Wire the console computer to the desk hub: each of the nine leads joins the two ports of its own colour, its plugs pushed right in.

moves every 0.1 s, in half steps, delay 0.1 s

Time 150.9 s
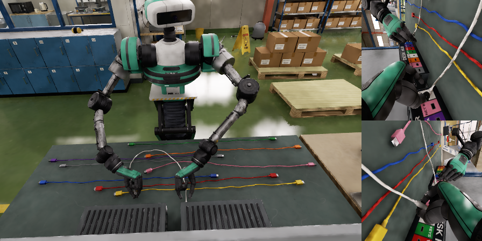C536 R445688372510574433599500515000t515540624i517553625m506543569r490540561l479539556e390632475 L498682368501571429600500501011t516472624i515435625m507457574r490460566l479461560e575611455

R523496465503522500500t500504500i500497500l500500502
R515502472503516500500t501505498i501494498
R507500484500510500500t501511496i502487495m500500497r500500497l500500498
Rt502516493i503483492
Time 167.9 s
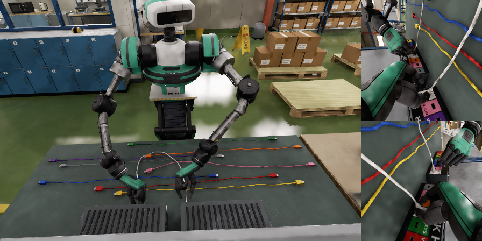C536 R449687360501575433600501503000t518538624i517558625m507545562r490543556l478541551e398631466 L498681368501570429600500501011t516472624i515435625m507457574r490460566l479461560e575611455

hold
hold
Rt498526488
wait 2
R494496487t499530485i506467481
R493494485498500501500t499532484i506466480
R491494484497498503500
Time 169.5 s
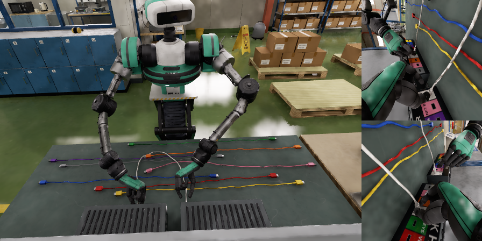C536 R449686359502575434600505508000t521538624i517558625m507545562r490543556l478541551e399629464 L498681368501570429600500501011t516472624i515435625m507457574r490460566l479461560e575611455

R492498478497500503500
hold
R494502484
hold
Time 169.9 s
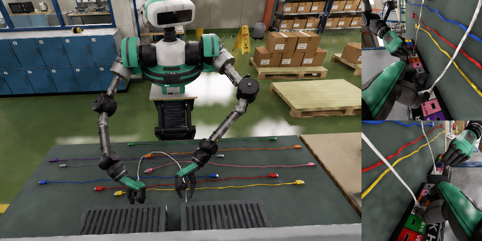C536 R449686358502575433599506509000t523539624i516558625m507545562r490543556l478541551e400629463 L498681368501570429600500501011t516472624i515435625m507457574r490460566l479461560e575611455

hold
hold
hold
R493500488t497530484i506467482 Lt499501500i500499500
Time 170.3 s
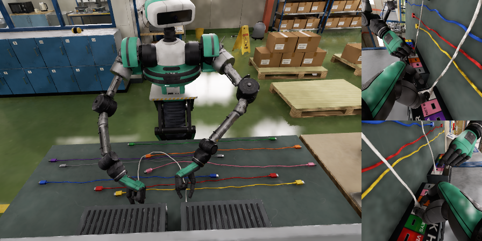C536 R449686358502575433599506509000t523539624i516558625m507545562r490543556l478541551e400629463 L498681368501570429600500501011t516472624i515435625m507457574r490460566l479461560e575611455

R495500494t498515494i503483494 Lt499504500i500496500
R497500500t500499500i499500500 Li500496500
R498500501i499501500 Lt500503500
Rt500499500i500501500
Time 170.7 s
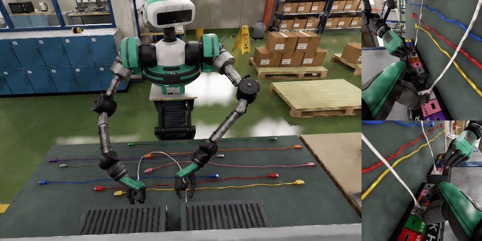C536 R449686358501574433599506509000t523537624i515560626m507545562r490543556l478541551e399629464 L498682368501571429600500501017t515476624i515431625m507456574r490460566l479461560e575611455

Rt500499500i500501500
R500500503t500498500i500501499 L500496503
R499496514496506495500 L500484516
R498488528495510491500 L500474531500498500500
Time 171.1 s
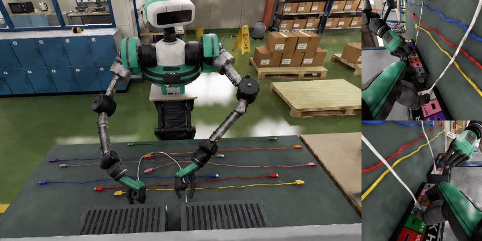C536 R449686359501574432599506508002t523536624i516562626m507545562r490543556l478541551e399629464 L498681368501571429600500500017t515476624i515431625m507456574r490460566l479461560e575611455

R497464547495510491500 L504472539500490500500
R493444560495512494500t498498500i500499500m500500502r500499502l500499502 L508478538500480500500
R468448561496520495500t495498500m500499507r500500504l501497503 L514488530500472500500
R439464551499528498500t494498500m500499505r500499504l501498505 L516496523500466500500
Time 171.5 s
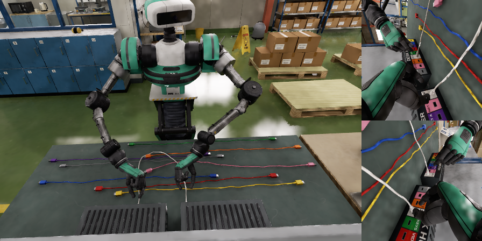C536 R447678369498571430600501498004t522534624i516562625m507545564r490543557l478541552e388629473 L500676376508571430599500510017t515476624i515431625m507457574r490460566l479461560e581617463

R420484536500532500500t495499500m500498505r500497504 L518502519499464498500
R415500527500536500500m500498504r500497504 L517504517499466498500
R411506522500538500500t498499500r500499504l500500502 L515504518500466500500e490532522
R410506521500540500500m500500502r500501503 L515502518500466500500e487528519
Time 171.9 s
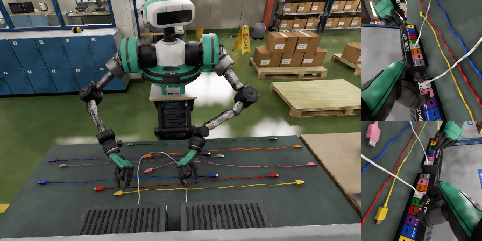C536 R429675377482571432597500474003t516533624i516561625m507542571r490540563l479539556e376625486 L504677380525571434594500535017t515476624i515431625m507457574r490460566l479461560e581628471

R410506521500540500500m500501502r500500502l500500502 L515504518499466498500e484528518
R409506522500540500500r500500502 L517504520499466498500
R411508522500538500500l500500502 L517502520499466498500
R410508521501538502500m499501501 L518504519500464500500
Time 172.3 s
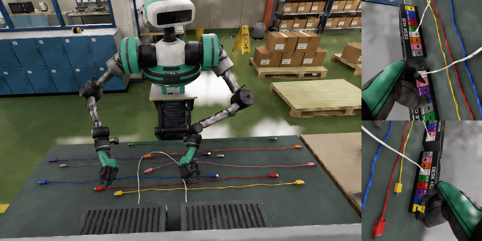C536 R409676382464571440585499448005t515532624i516561625m507542573r490540566l478539559e372625497 L509677385541571442582500558017t515476624i515431625m507457574r490460566l479461560e578633475

R410506521501540502500m499501501 L517504517500464500500
R410506521501540502500 L515504518499466498500
R410508521498540501500 L515502518499466498500
R410508521498540501500 L517502517500466500500
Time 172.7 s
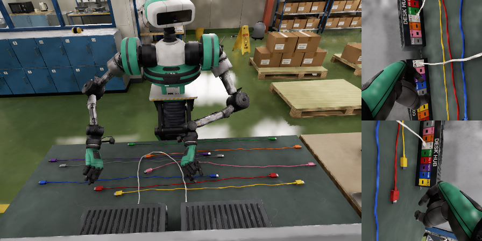C536 R389678387448571453567500426005t515532624i516561625m506543574r490540566l478539560e372627505 L513678389555571455564500577017t515476624i515431625m507457574r490460566l479461560e573638477

R409508522501540502500 L518504519500466500500
R409508519501538502500 L517504517500466500500
R409508519501538502500 L518504516502466499500e476510496
R407508520501538502500 L520506517500466497500e476508496
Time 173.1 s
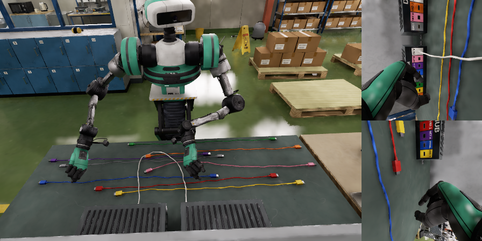C536 R367680393436571471540500409005t515532624i516561625m506543574r490540566l478539560e374631511 L518679394565571472539500592017t515476624i515431625m507457574r490460566l479461560e567642478

R403512521500538500500 L521510519499466498500
R399516522500538500500 L522516520500466500500
R399522522500536500500 L524520522500466500500
R400524521500532503500 L525522523500468500500
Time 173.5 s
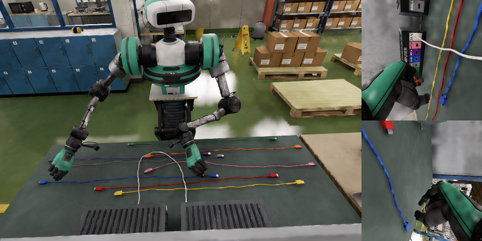C536 R348682398431571488517500401005t515532624i516561625m506543574r490540566l478539560e376633511 L522682398569571487518500598017t515476624i515431625m507457574r490460566l479461560e563644479

R419522518500524503500 L521520519500474500500
R441514513500518500500 L516516513502480499500
R470508507 L508510509
R490502503
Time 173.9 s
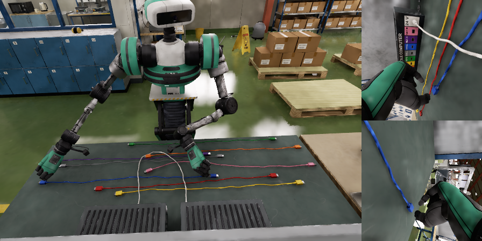C536 R332687402430571500500500400005t515532624i516561625m506543574r490540566l478539560e378635509 L526686402571571500500500600017t515476624i515431625m507457574r490460566l479461560e559646480

hold
hold
hold
hold
L500500497
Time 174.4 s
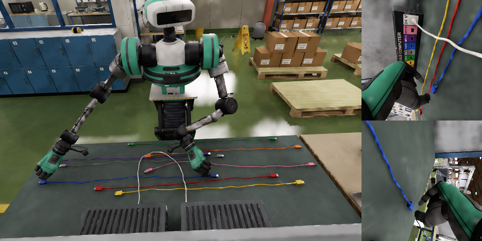C536 R331687402430571500500500400005t515532624i516561625m506543574r490540566l478539560e378635509 L526686403571571500500500600017t515476624i515431625m507457574r490460566l479461560e559646480

hold
hold
hold
R494514492501500502500t500493500i499507500 L510514502500496500500t500497500i500502500
R486530486t500491500i499509500 L518530503498494501500t501489498i501510498m500500498r500500498l500499498
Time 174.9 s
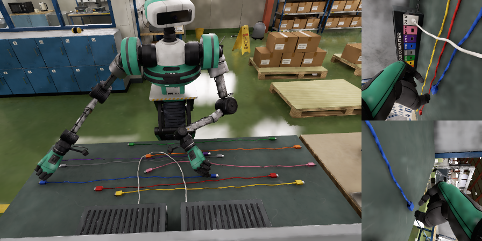C536 R331687402430571500500500400005t515532624i516561625m506543574r490540566l478539560e378635509 L526686402571571500500500600017t515476624i515431625m507457574r490460566l479461560e559646480

R487534487 L518536503t500496499i500503499m499500500r499500500l500499500
R492530491498498501500 L514532501500496500500t500502500i500498500m500500501
R496526495i500501500 L508526501m500500501r500500501l500500501
R497520500 L501518502
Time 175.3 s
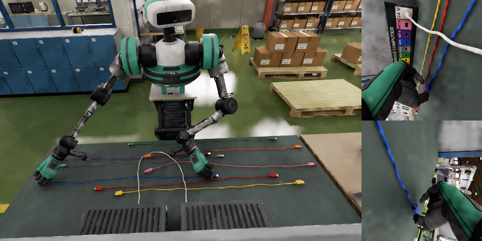C536 R329694399429570499501500400018t515524624i515570625m506544574r490540566l478539560e381637503 L530694403570571503496500600012t515472624i515434625m506457574r490460566l479460560e559647482

R500510500 L498510501
Rt500500501 Li500500501
R498506501502500499500t501505500i501495500r500500499l501500499 Lt501501501
Rt502512498i502488498m500500497r500500497l501501498 Lt501494499i501505499l500500499
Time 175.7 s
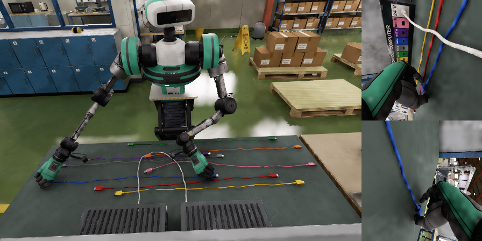C536 R329695399429570499501499400018t514524624i515570625m506544574r490540566l478539560e381637503 L530695403571571502496501600014t514473624i515432625m506457574r490460566l479461560e558647482

Rt502517496i502483496l501500497 Lt502486497i502513497m500500497r500500497l500500497
R500506503t502512497i502486496m500500497r500500497l501500497 Lt502484496i502515496l501500497
R503504503502494499500t501509497i502489496m500500497r500500497l501500497 L500502500500502500500t502488497m500500497r500500497
R504500505502490499500i502489497m500500497r500500497 L497500500500504500500t501490497i502513496m500500497r500500497l501499498
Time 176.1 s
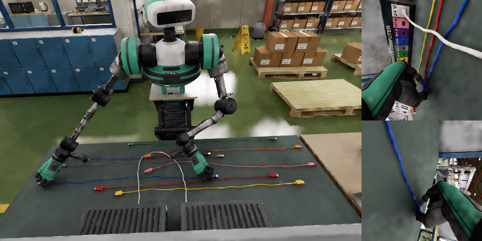C536 R329695399429570499501500400004t515534622i516562624m506543571r490540563l479539557e381637503 L530695403571571502496501600003t515465622i515437625m507457572r490460564l479460557e558647482

R504500505502492499500t502510497i502489497m500500497r500500497l500500498 L497500500i502513496m500500497l500500498
Rm500500497r500500497l500500498 Lt501489497i502513496m500500497r500500497l500500498
Rt501506499i501493498m500500497l500500498 Lm500500497r500500497l500500498
Rt500507498i501491497m500500497r500501497l500501498 Li502513496m500500497l500499498
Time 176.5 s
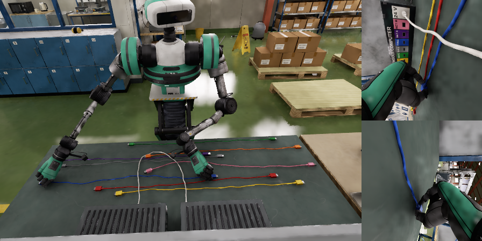C536 R329695400429571496506500400003t516534622i516561624m506544567r490540560l479539554e379636505 L530695402571571501498501600003t515465623i515438624m507457568r490460561l479460555e559647482

Rt500509498i501490497 Lt501488496i502514496m500500497r500499497l500499498
Rt501511497i502488497m500501498l500501499
R500500500t501510497i502490497r499501499l500501499 Lm500499498l500499498
Rt501511496i502488496m500501499 Lt501487496r499499499
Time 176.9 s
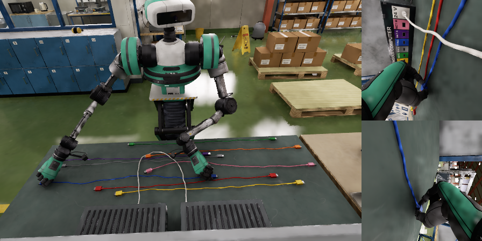C536 R329695400429571496506500400004t515534623i516561624m506544564r490541557l479540552e379636505 L530695402571571501498501600003t515465623i515438625m507456565r490459557l478459552e559647482

Rr500502499l500501499
Rt502512497i502487496
Rt501510498i501489497 Li502515495m500499499r500498499
Rt501508498i501491498
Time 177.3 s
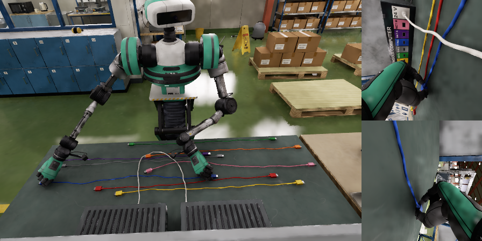C536 R329695400429571496506500400004t515534623i516561624m506545563r490543556l478542551e379636505 L530695402571571501498501600003t515465623i515438625m507455563r490459556l478458551e559647482

R501496502 L498498501t502484494i503518493
R505476509t501514495i502486495 L496476508t503475489i505527488
R508454519498498501500t501513496 L498454520502504499500t503477491i505524490e523494502
R525446542498488501500t501510497i502488496 L511446541500514500500t502485495i503516494e555490519
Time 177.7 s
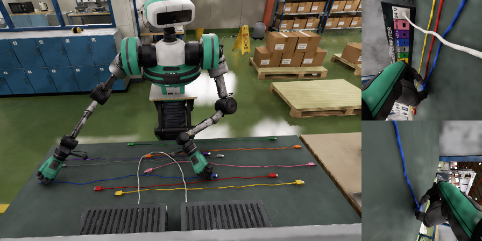C536 R330692401429571496507500400004t515534623i515561625m506545563r490543556l478542551e377634509 L529691404571571501498501600003t515464623i516438625m507455563r490457556l478458551e561647483

R546450561500478500500t501512496i502487495 L525450560500524500500t502488496i502514495
R562458574500470500500t502515494i503485494 L536460571500532500500t502485494i503517494
R568466578500464500500t502518493i503482493 L541466570500536500500t502481493i503520493
R570472574502462499500t503521492i504479492 L539472562502538499500t502478491i503522491
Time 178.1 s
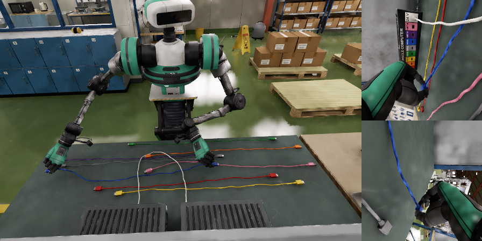C536 R338683412430570485521500402004t515534623i516561625m506545563r490543556l478542551e372626524 L533683414570571489514501599003t516465623i516438625m507455563r490457556l478458551e575644490

R570476562502462499500t503523491i504476490 L535478549502538499500t503476490i504525489
R569480539501462502500t503526489i504474488 L534482529500538500500t503473488i505528487
R570484515500462500500 L532484510500536500500t503476490i505525489
R569490486500462500500t504528488i502473487 L525490489503536500500t501484495i503517494
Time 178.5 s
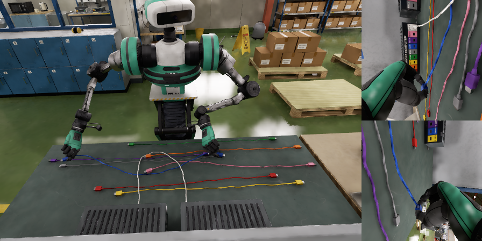C536 R356677424438570464550500414003t514535623i518560625m506545563r490543556l478542551e368611540 L542677424563571468545501589003t515464623i516439625m507455562r490457556l478458551e599627502

R570496462502464499500t505527488i503473487 L522494471503538500500t501490497i502512496
R570500447502464499500t505524490i502476489 L520496455500538500500t501488496i502513496
R571500438500462500500t506520493i502479492 L518500446500536500500t502484494i503516494
R568502438499464498500t506523491i503477490 L512502443500536500500t502481493i503519493
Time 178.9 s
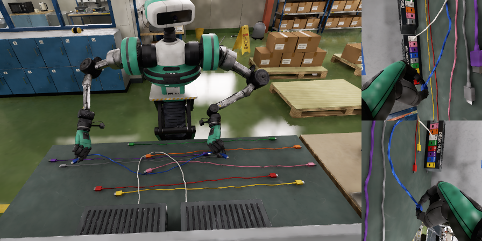C536 R371677415450570449572501430003t514535623i518560625m506545563r490543556l478542551e361603527 L546676417552571452568500574004t515465624i516438625m507455562r490457556l478458551e606615502

R565502440500466497500t506527488i502473487 L508502444501534502500t502477491i504523490
R551502452502474499500 L504502455500526503500t503475489i504526488
R533500467500482500500 L499500467498518501500t503473488i505528487
R523502478499488498500 L496500477500512500500t503478491i503523490
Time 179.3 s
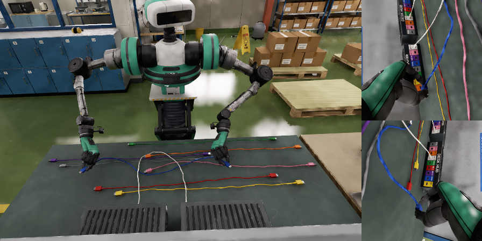C536 R384677403462570440585501448003t516535623i517560625m506545563r490543556l478542551e358597511 L547677405540571442582500557003t515464623i517439625m507455562r490457556l478458551e607612500

R523502481500490497500t503523491i503477490 L495502481500512500500t502486495i501515494
R523500481500488500500t502515495i501484494m500501499r499501499 L495502481500512500500t502489496i501512496
R522502479500488500500t502512496i502488496 L496502480500512500500
R525504479502488499500i502488496 L496502480500510500500
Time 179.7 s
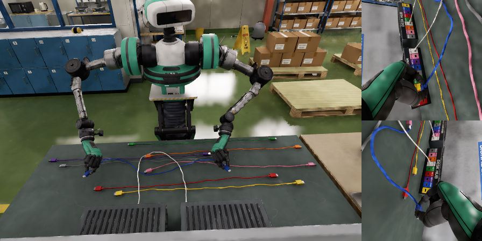C536 R388677399467570437589500454003t516534623i516560625m506545562r490543556l478542551e358597506 L546677402536571439586500551003t515465623i516438625m507455562r490457556l478458551e606613498

R525502479502490499500 L493502480498510501500
R523502481500490500500m500500501 L489502481500510500500
R526504484500490500500 L489502481500510500500
R521502482500490500500 L489504481500510500500
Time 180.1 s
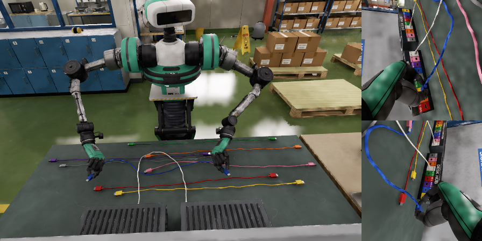C536 R394678394472570434592500461004t516534624i516561625m506546562r490544555l478542550e359597499 L543677396530571436590500543004t515465623i515438625m507455562r490457556l478458551e605613494

R521502482502488499500 L489504481500510500500
R522502479502488499500t501512496 L488502479501510502500e494498477
R523506481502488499500 L486504480501512502500e491490476
R538504461499482498500t501513496 L469498460498518501500e480488457
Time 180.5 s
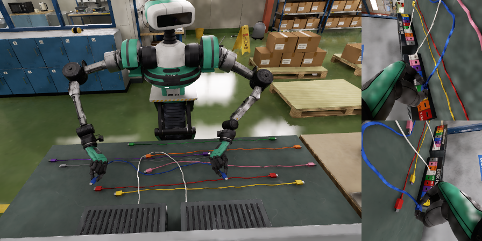C536 R398678390476570433595501468004t516534624i516561625m506546563r490544555l478542550e361598494 L541678392525571434593501536004t515465623i515438625m507455562r490457556l478458551e604613490

R563524447500474497500 L445524447500526500500e465498425
R562516437499474498500t502516494i503484494r500500501 L439516434500528500500t501486495i502514495e461486413
R552514444500476500500t501514496i502487496 L450514440500526500500t501483494i503517494e462470417
R543512451500478500500t501515495i502486495 L456514451501524502500t502480493i504520492e457456418
